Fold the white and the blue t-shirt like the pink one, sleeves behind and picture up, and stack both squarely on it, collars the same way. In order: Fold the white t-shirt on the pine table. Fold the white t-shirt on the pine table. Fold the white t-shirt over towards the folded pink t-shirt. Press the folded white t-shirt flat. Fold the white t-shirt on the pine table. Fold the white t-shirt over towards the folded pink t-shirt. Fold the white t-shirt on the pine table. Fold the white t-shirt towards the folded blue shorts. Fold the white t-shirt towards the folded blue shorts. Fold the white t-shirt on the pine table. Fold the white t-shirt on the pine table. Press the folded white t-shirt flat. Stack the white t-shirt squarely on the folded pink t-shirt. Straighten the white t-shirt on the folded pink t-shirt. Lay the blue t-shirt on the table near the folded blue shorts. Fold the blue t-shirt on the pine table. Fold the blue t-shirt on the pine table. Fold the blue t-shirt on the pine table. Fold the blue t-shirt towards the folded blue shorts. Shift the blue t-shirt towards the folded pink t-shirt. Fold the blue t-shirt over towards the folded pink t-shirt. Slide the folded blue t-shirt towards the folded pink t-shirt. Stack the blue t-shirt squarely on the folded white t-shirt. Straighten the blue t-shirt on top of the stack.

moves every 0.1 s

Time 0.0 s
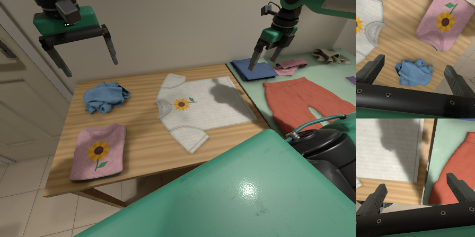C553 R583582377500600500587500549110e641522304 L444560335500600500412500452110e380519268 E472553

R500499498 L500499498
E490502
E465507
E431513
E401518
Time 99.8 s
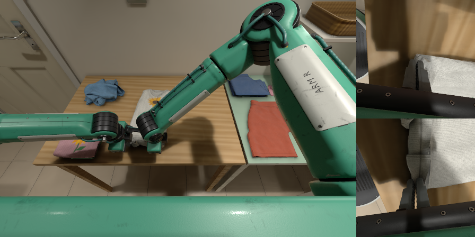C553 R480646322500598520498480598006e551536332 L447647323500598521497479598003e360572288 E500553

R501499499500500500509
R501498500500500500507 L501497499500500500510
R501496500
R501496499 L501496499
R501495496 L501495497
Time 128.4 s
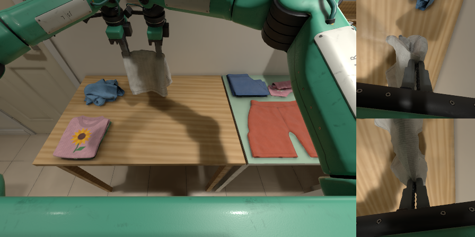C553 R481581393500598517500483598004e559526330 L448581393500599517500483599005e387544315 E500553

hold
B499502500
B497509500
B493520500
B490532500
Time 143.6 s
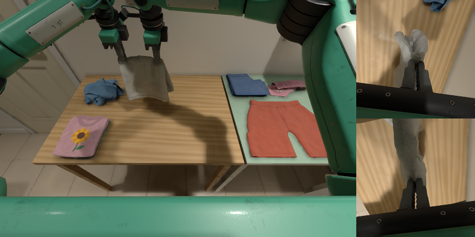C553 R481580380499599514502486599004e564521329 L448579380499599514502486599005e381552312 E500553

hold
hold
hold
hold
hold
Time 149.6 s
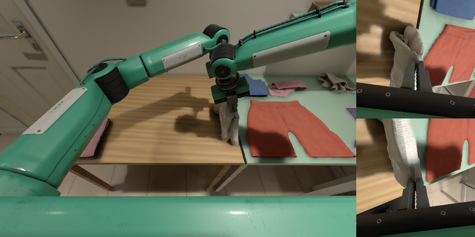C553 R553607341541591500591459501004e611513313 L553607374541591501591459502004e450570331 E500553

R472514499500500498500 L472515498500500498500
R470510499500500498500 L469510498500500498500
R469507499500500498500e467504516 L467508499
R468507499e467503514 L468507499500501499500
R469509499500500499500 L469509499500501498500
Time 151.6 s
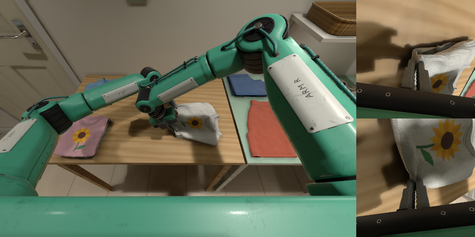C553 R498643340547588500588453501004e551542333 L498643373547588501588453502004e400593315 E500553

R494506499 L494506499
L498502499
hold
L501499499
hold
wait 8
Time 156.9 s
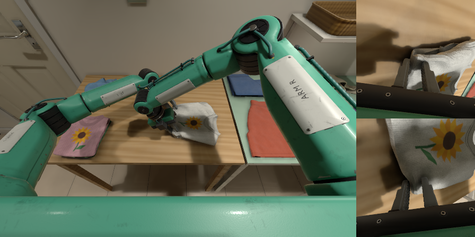C553 R497644340547588501588453501022e548543333 L497644373547588501588453502022e398594314 E500553

R499496499e500500500 L499496499
R497492499e500500500 L497492499
R494486499e497496499 L494486499
R492479499e496491498 L492478499
R492474499e497486497 L492474499
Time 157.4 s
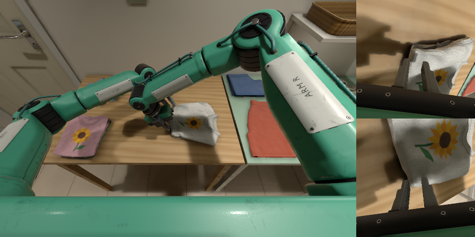C553 R494637340547588501588453501022e548540332 L494637373547588501588453502022e396592314 E500553

R495481499 L495481499
hold
hold
hold
L501499499
hold
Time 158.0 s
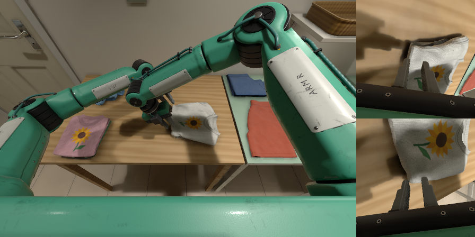C553 R493634340547588501588453501022e547537331 L493634373547588501588453502022e394589314 E500553

R503498498499498501500 L503498500501502501500
R507496496498496503500 L507496502502504503500
R512494493496493506507 L512494505504507506507
R516492490495489508500 L517492507505511508500
R519491488495487509506 L519491509506513509508
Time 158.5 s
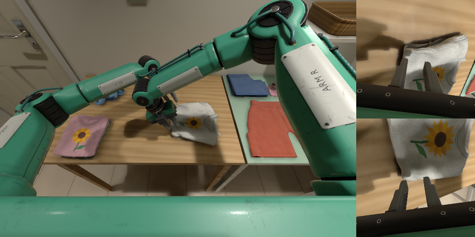C553 R498632338541591501591460513029e556535332 L497632375541591500591460490029e401586319 E500553

R519491488495487509500 L519490509506514509500
R518492489495486509503 L518491508505514509504
R518493490495486509500 L518493507505514508500
R518494491495485508500e534498497 L518494506505515507500
R518495492496485507500e531498496 L518495505504515507500
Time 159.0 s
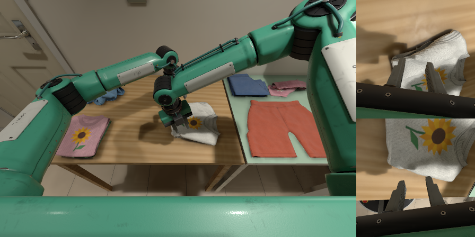C553 R507629333525597500589477540037e575532332 L506629380526597500590476463037e415579326 E500553

R517497493496485506505e530499495 L517496504504515506504
R517499494496484506500 L517498503504516506500
R516499495497484505500 L516499503504517505500
R516499496498484505500 L517499502503516505500
R516500496498484505504 L516499501503516505504
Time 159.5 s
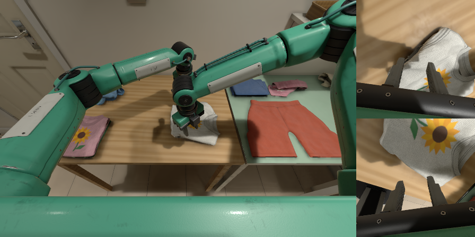C553 R516628330515599500575488565042e591532329 L515628382516599500577488437041e429575330 E500553

R516500496498484505500 L516499501503516505500
R516500496498484505500 L515499501502517504500
R515500496498483504500e523502492 L515500501502517504500
R515500496499483504500 L514500501502516504500
R514500497499483504500 L514500501501516504500
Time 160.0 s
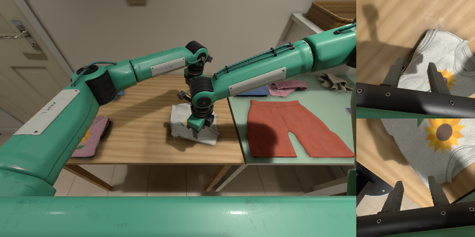C553 R524629329507600500552496585046e604533325 L523629384508600500555496416045e441572331 E500553

R514501497499483503503 L514500501501517504504
R514502497499483503500 L514501500501517503500
R513502497500484503500 L513502500501517503500
R512502497500484503500 L513502500501517502500
R512503498500483502500e514502492 L513502500501517502500
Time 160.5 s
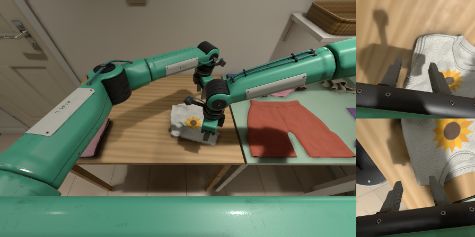C553 R532630328501600500523500597049e615536320 L531630384502600500526500403049e453570331 E500553

R512504498500483501500 L512503500500517501500
R510503499500485501500 L510503499500515501500
R508503499500488501500 L507503499500512501500
R505501499500492500500 L504501499501508500500
hold
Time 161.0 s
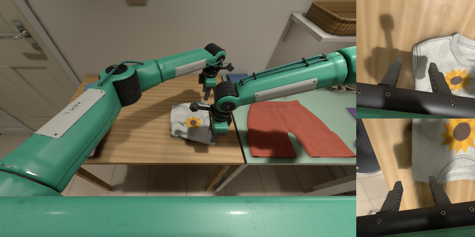C553 R537632328500600500499500600049e620537317 L536632385500600500501500400049e460570330 E500553

R499499499 L499499499500500500500
hold
hold
hold
hold
L498499499
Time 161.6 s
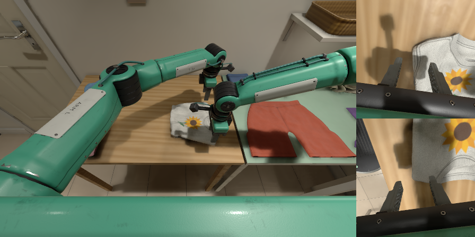C553 R537632328500600500498500600049e621537317 L537632385500600500501500400049e461570330 E500553

R498499499 L497499499
R497499499 L497499499
hold
hold
hold
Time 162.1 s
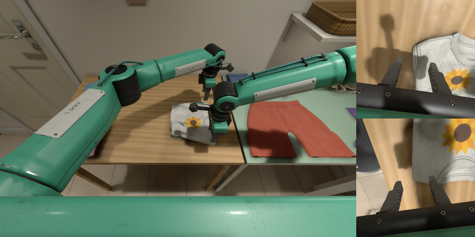C553 R537632328500600500498500600049e620537317 L536632385500600500501500400049e460570330 E500553

R507497498
R516495496 L499499498
R527493495e525497480 L500499496
R534491494e531496473 L502499493
R537490494e535498468 L503500491
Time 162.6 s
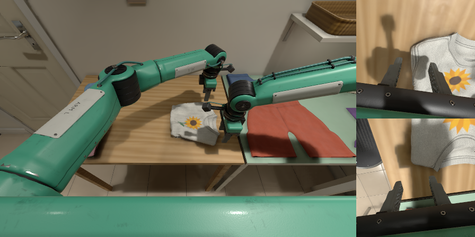C553 R550629327500600500498500600049e630536309 L537632383500600500501500400049e460570330 E500553

R537490495e534500466 L503501489
R537490497500500500500e533505464 L504501487
R537490499e533514462 L505501484500500500493
R537490500 L508503477
R537490501 L510505470500500500494
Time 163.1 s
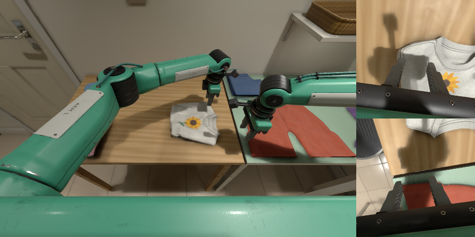C553 R570624326499600499498501600049e648540289 L540633375500600500501500400036e458571330 E500553

R535489502 L511507465
R534490502 L510509464
R535492503 L509511463
R535494504501500500500 L508513465
R528496503 L506513471
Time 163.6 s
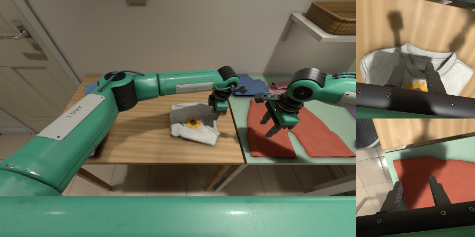C553 R589620329499600500498500600049e658544271 L546640357499600500501501400036e457576330 E500553

R520497501 L503510479
R510498501 L501505489
Re499496501
hold
hold
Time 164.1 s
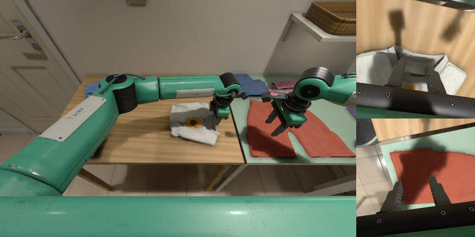C553 R593620329499600500498500600049e660545267 L547642353500600500502500400036e457578329 E500553

L499506498
L499512497
L499516496
L499514496
L499509497
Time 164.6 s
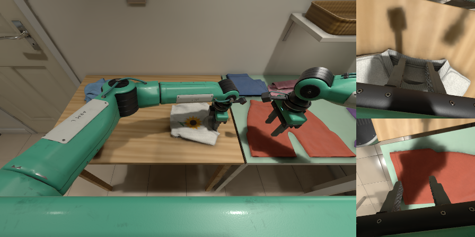C553 R593620329499600500498500600049e660545267 L547649351499600500502500400036e457581328 E500553

hold
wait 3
L499500500
L499502499
L499503499
L499502499
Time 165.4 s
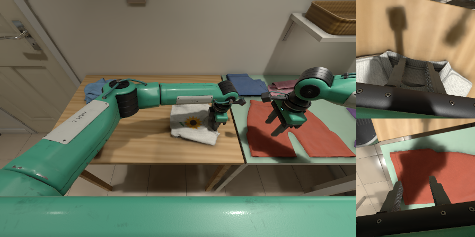C553 R593620329499600500498500600049e660545267 L547650352500600500502500400036e457582328 E500553

L499502499
R499499499
hold
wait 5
L499502499500500500496
hold
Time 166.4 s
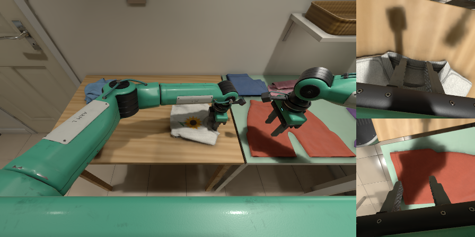C553 R593620329499600500498500600049e660545267 L547650352500600500501500400032e457582328 E500553

L499502499500500500497
hold
L499502499501500500497
hold
hold
L499502500500500500500
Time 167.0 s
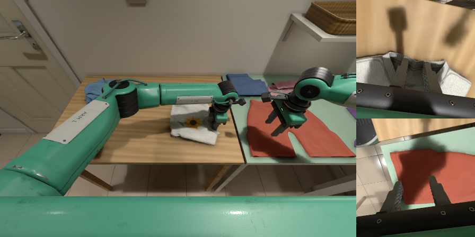C553 R593620329499600500498500600049e660545267 L547650352500600500501500400026e457582328 E500553

L499502500500500500495
hold
hold
hold
L499502499500500500495
hold
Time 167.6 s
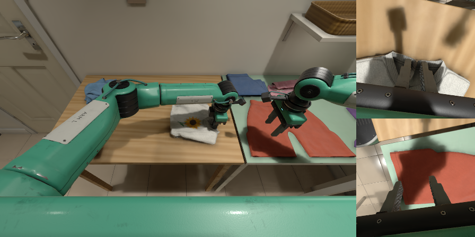C553 R593620329499600500498500600049e660545267 L547650352500600500501500400017e457582328 E500553

hold
hold
L499502499500500500495
hold
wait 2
L498502499500500500496
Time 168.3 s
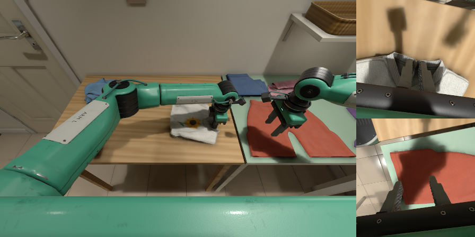C553 R593620329500600500498500600049e660545267 L547650352500600500501500400012e457582328 E500553

hold
hold
hold
L499502499501500501495
hold
L499502499500500500500
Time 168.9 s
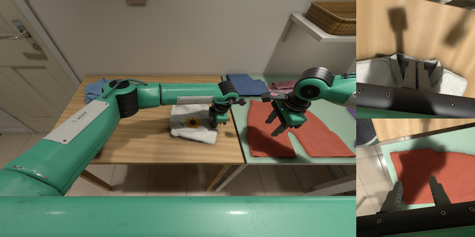C553 R593620329500600500498500600049e660545267 L547650352500600501501501400002e457582328 E500553

hold
hold
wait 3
L498496499
L497489499
L495480500
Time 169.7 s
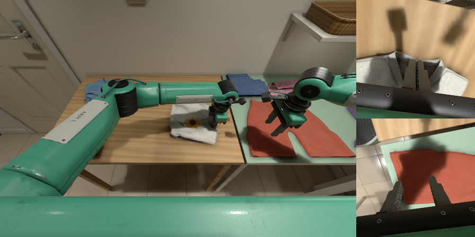C553 R593620329499600500498500600049e660545267 L547648351500600500501500400002e456581328 E500553

L494474500
L492472499
L491472500
L489473500
L487474500
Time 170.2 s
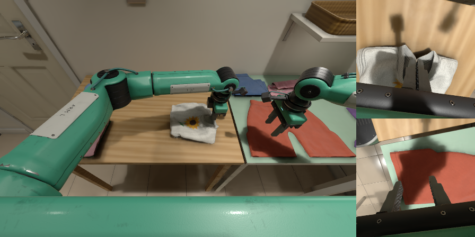C553 R593620329499600500498500600049e660545267 L543634352500600500501500400002e451574331 E500553

L485475500
L484475500
L482477500
L481478500
L480479500
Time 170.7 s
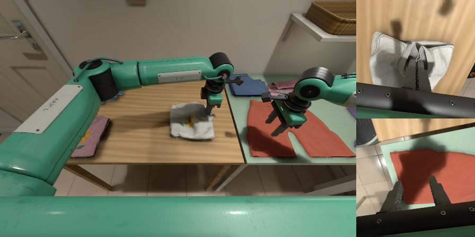C553 R593620329499600500498500600049e660545267 L534622352500600501501501400002e442567332 E500553

L479480500
L478481500
L477481500
L476483500
L476484501500500499500
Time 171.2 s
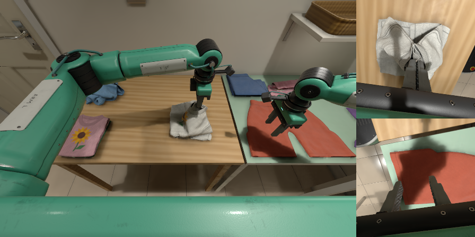C553 R593620329499600500498500600049e660545267 L523612352500600501501501400002e431562332 E500553

L475485501500500498500
L475486500499500497500
L475487500499499496500
L474488501500499496500
L474489501500500495500
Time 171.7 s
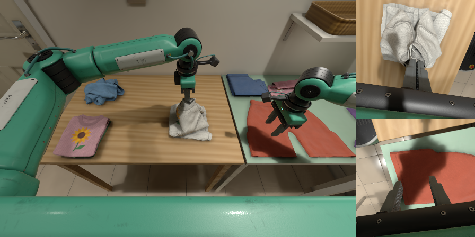C553 R593620329499600500498500600049e660545267 L510605353506600500502500400002e416561330 E500553

L474490500500500495500
L474492500500500495500
L474493501500500495500
L478495501500500496500
L484496500500500497500
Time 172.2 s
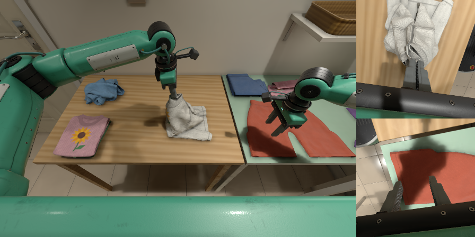C553 R593620329499600500498500600049e660545267 L497602354515599500502500400002e401562325 E500553

L492497500500500498500
hold
hold
hold
hold
hold
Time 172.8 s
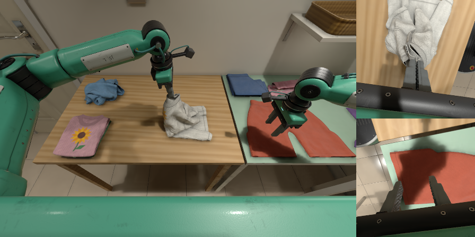C553 R593620329499600500498500600049e660545267 L495601354517599500502500400002e399562323 E500553

hold
L493501499500500499500
L487502499500500498500
L480504499500500497500
L475506500500500496500
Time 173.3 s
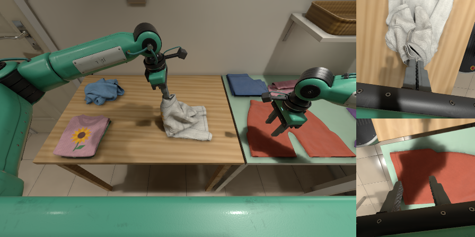C553 R593620329499600500498500600049e660545267 L489603354520598500501500400002e394563321 E500553

L473508500500500495500
L474508500500500495500
L474509500500500496500
L474510500500500496500
L475511500500500496500
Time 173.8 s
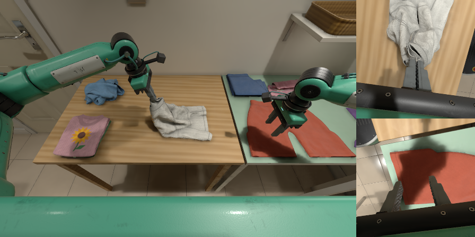C553 R593620329499600500498500600049e660545267 L476608354528596500502500400002e380569311 E500553

L475511500500500496500
L475512500500500496500
L475514500500500496500
L477515500500500497500
L478516500500499497500
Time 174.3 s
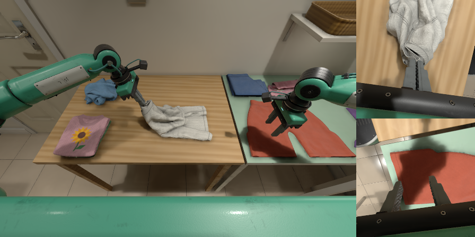C553 R593620329499600500498500600049e661545267 L463615355534594500502500400002e370573301 E500553

L478516499500499497500
L478517499500500497500
L479518499500500497500
L480519500500500497500
L480519500500500497500
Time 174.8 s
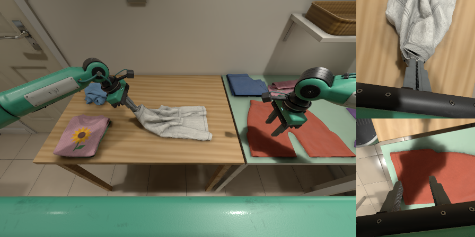C553 R593620329500600500498500600049e661545267 L452625355540592500502499400002e363577292 E500553

L481520500500500497500
L482520499501500497500
L482520500501500497500
L483521499500500498500
L484522499500500498500
